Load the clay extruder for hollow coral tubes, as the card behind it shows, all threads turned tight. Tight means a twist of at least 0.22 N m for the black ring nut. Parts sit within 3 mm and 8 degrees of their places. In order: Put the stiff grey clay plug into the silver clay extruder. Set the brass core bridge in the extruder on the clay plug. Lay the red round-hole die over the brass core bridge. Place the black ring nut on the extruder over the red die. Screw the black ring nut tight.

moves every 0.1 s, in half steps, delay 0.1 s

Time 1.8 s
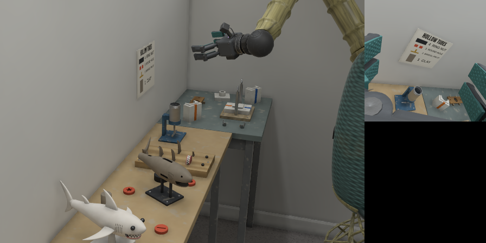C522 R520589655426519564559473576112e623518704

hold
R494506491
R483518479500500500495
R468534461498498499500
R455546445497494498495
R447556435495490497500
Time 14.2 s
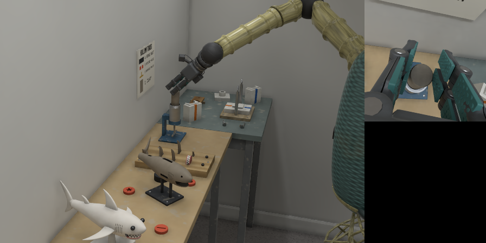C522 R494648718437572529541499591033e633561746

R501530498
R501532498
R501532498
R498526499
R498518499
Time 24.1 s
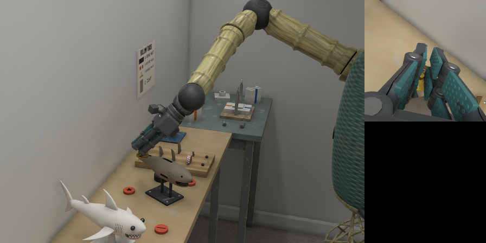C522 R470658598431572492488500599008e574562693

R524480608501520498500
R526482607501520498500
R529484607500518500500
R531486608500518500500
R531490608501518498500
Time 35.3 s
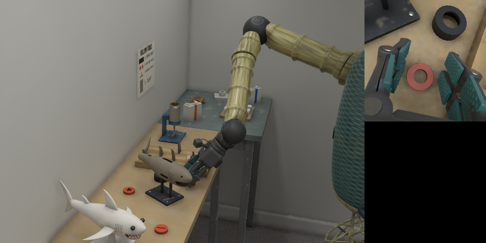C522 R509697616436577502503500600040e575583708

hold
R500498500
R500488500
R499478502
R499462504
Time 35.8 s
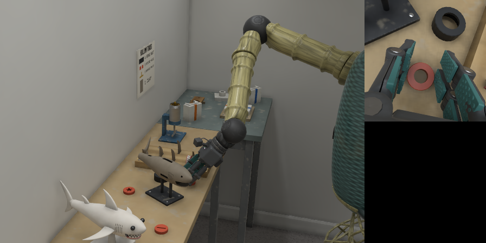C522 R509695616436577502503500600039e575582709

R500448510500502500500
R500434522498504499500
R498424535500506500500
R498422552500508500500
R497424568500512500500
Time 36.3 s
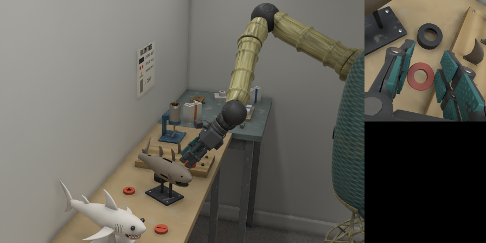C522 R509679622436577504506500600039e582571712

R497432580500514500500
R497440587500514500500
R496450591500514500500
R495456596501514498500
R496462599501514498500
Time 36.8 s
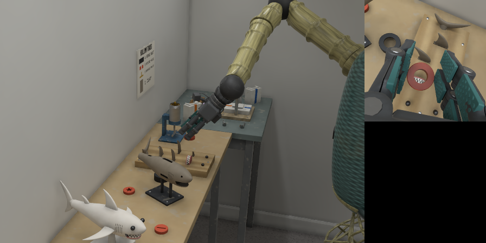C522 R508662647437577512519500598039e604558726

R496466599502514501500
R494472602502514501500
R494476602500514500500
R491478603500514500500
R491482603503514499500
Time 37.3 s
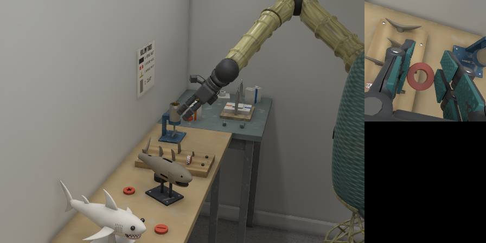C522 R506655672439577519530500595039e617556735

R491486603503514499500
R488488603500514500500
R489490599500510500500
R489494587500506500500
R488496564502504501500
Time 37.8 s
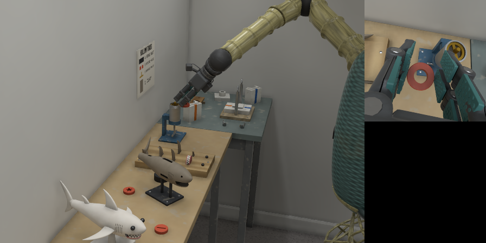C522 R503652699442577526540500592039e629557742

R491498542
R495500518
hold
hold
hold
hold
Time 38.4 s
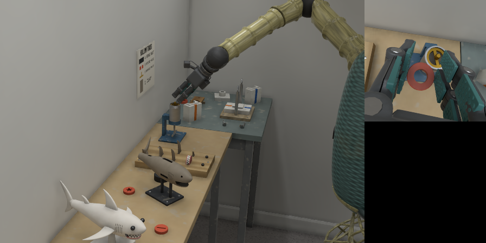C522 R502652707441576527541500591039e632559744

hold
R499498497
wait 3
R492500509498500496500
R483502522496500492500
R475504534495500489500
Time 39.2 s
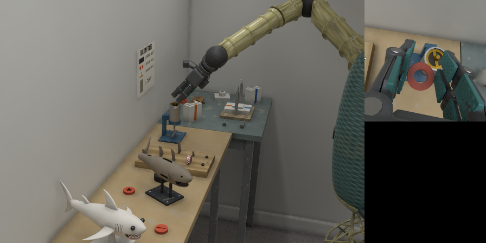C522 R500652709444578526541500591039e631559744

R472506541495500489500
R474508538495500489500
R478512529497500491500
R486514517
R493516507
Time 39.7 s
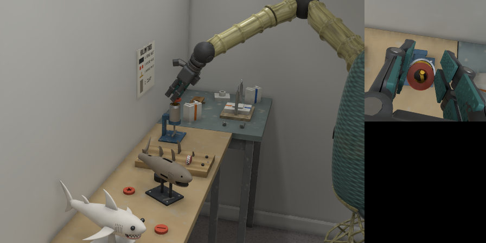C522 R494655718451584523541500591039e628560743

R499516502
R500512500
R498508499
R498504499
R497502501
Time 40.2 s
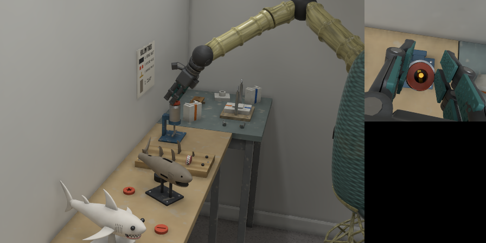C522 R493658718450584523541499591039e626562743

R496500502
R497502501501500506500
R501502498505500511500
R504502498507500514500
R505500496507500514500
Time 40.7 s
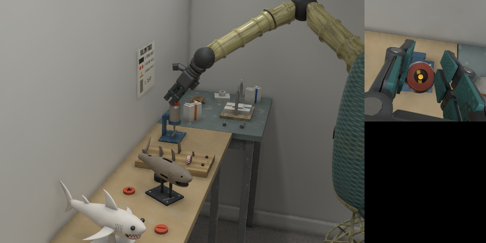C522 R493659719446580525541499591039e626563743

hold
R501500498501500503500
hold
hold
R501500498500500500510
R501500498500500500507
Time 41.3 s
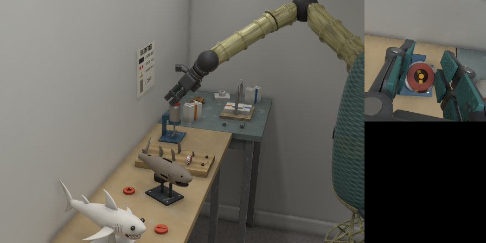C522 R493659718442577527541500591039e628564745

hold
hold
hold
hold
R500490500
R501480496500500500503
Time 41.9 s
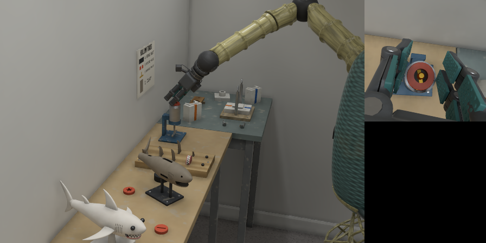C522 R494659718442577527541500591046e628564745

R502470475
R506466451502500501506
R511472423502498501500
R512484404500496500504
R511494394500496500500
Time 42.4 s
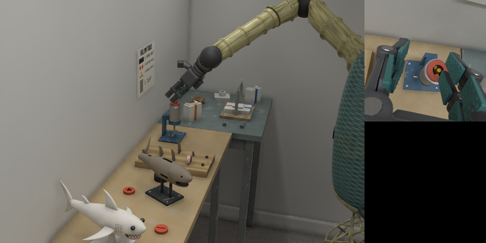C522 R496651703441576526540500592058e626558741

R511502394501496503505
R511506391501494503500
R511510394501494503504
R510514396501494503500
R509516395502494501505
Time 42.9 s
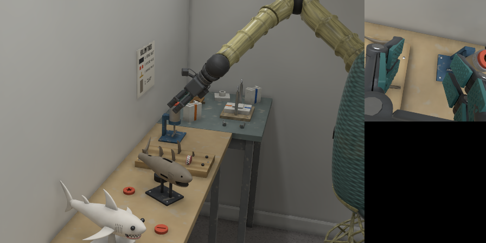C522 R499653675438575524536500593067e615554732

R509520395500494500500
R509522395499494502500
R506526398501494503500
R504530399501494503500
R501534399501494503500
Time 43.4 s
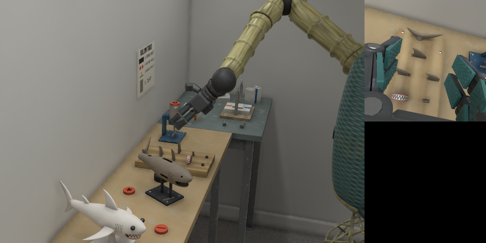C522 R501659650436573522532500595072e601554722

R500540401501494503503
R496548406501494503500
R492556412499494502500
R485564429499494502500
R480566448
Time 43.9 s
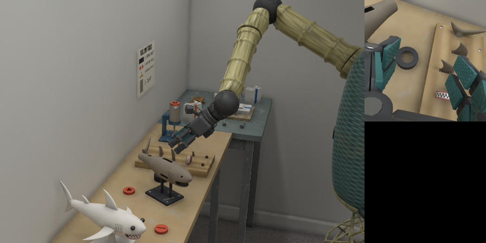C522 R500671625433572519527500596075e582561707

R480556472500498500500
R485538490
R493520500
hold
hold
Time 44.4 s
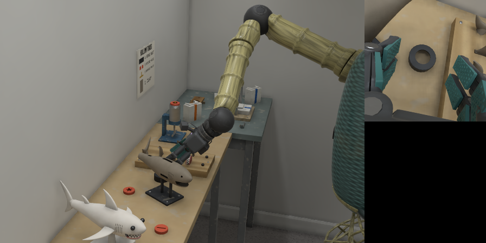C522 R496682620433572518526500597076e573571700

hold
R486516503500500500496
R470534509500500500494
R463546511
R461544512
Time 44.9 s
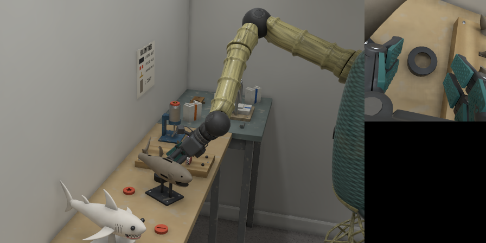C522 R491688622433572518526500597069e571576700

R467538509
R474530506
R482522505
R488514504
hold
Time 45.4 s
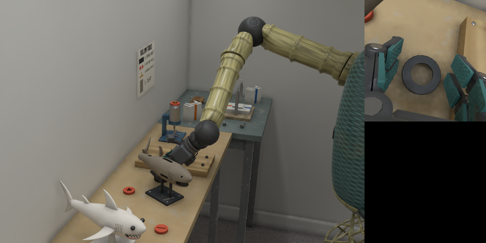C522 R485696624433572518526500597070e568583699

hold
hold
R498498499
R498498499500500500474
R501498498
R501498498
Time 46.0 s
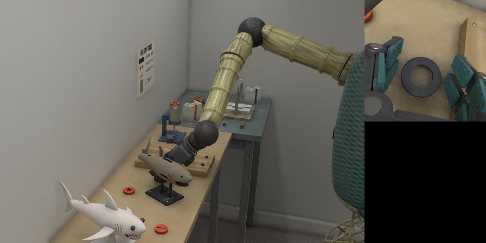C522 R484696623433572518526500597060e568583699

hold
R501498498
R508492498
R517482497
R526466494
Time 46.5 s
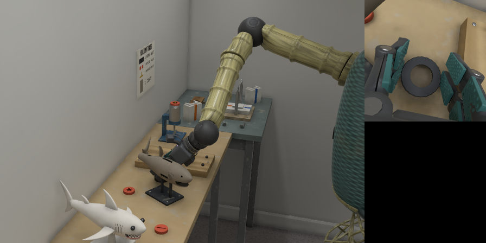C522 R486695623433572518526500597055e569581699

R536454493
R549440492e524446507
R555428494500502500500
R559416499500504500500
R560410507501506498500
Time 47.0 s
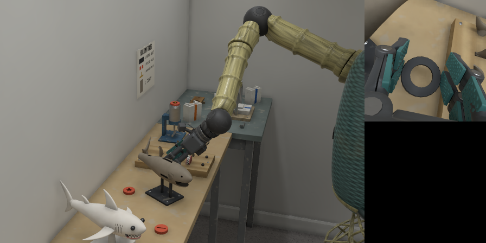C522 R496682622433572518526500597055e574571701

R556406521501506498500
R547406534500506500500
R535414555500506500500
R522422575500506500500
R509436590499506497500
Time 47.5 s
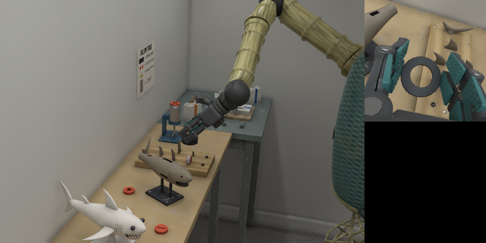C522 R509658629433572521530500595055e590553710

R498452600501506498500
R489468606500506500500
R484480610500506500500
R481490610500506500500
R482498609500506500500
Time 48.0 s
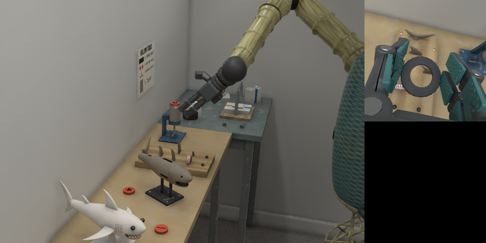C522 R508646656435572524535500594055e611549727

R482504609502506501500
R484508610502506501500
R485512608
R486514609500504500500
R490516604500504500500
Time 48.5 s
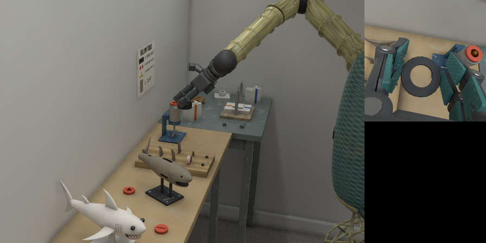C522 R503648688436572527539500592055e627557741

R491514595
R494508573
R496502548
R498500521
R499500504
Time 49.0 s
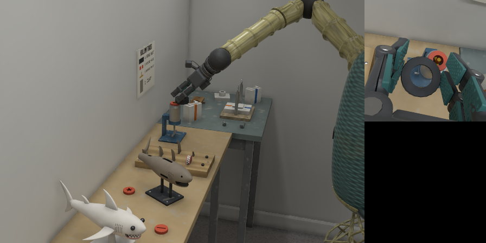C522 R501651708437572528541501591055e634560745

hold
hold
R493500510498502496500
R484500520498502492500
R475502529495500489500
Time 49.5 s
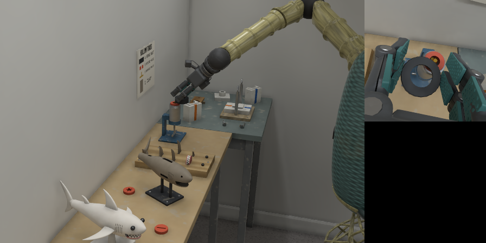C522 R500651709437573528541500591055e633560745

R470504533493500488500
R472508534495500489500
R476512528497500491500
R486516517
R494518508
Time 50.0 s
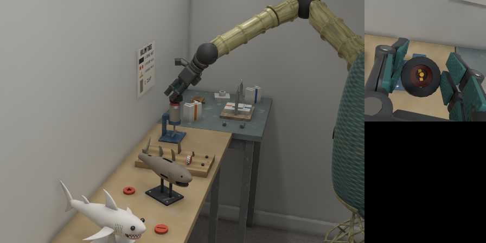C522 R493653718446580525542500591055e628561743

R499516502
R498512499
R498508499
R501504498
R504500498
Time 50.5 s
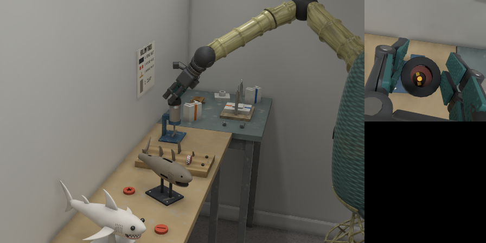C522 R492657719446580525542500591055e627562744

R505500496
R504500498502500504500
R504502498504500508500
R505502496505500513500
R505502496508500517500
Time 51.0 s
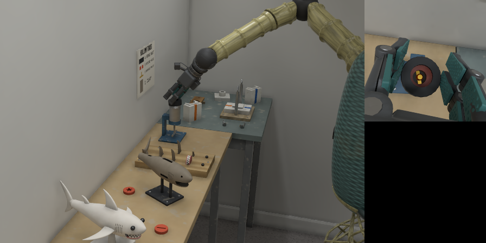C522 R493657719443578526542500591055e628563744

R504502498
R502504497502500504500
R501504498
hold
hold
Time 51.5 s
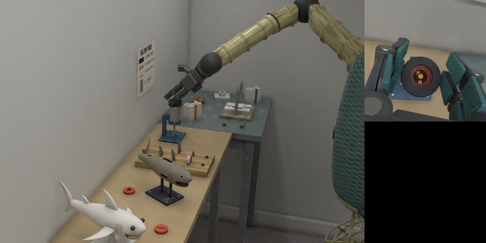C522 R494658718437572529542500591055e630565746

R500500500500500500500
hold
hold
hold
R500500500500500500516
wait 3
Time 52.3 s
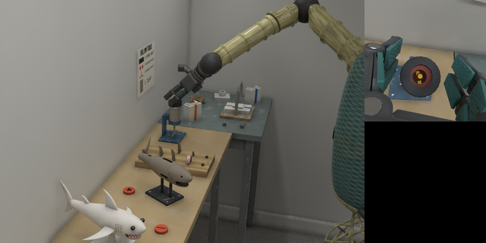C522 R494658719437572529542500591071e630565746

R499500497499500494500
R501506498492500483500
R502508497489500473500
R502506497485500468500
R501504498485500468500
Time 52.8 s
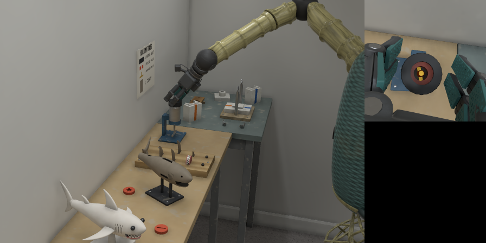C522 R494659718448582524542500591071e627562744

R501504498485500468500
R503506499485500465500
R502506497485500465500
R503506495484500467500
R502506497485500468500
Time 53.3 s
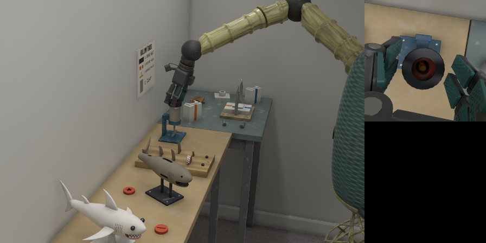C522 R495661718478597510541500591071e618564740

R501506498485500468500
R501504498487500469500
R502504497490500476500
hold
hold
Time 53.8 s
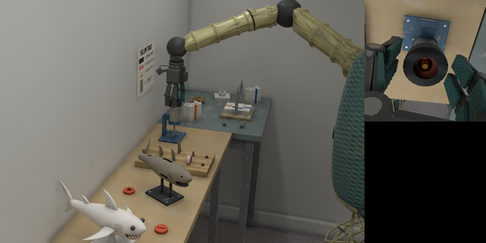C522 R495662717500600500541500591071e609569736

hold
R500498500
hold
R500498500500500500490
hold
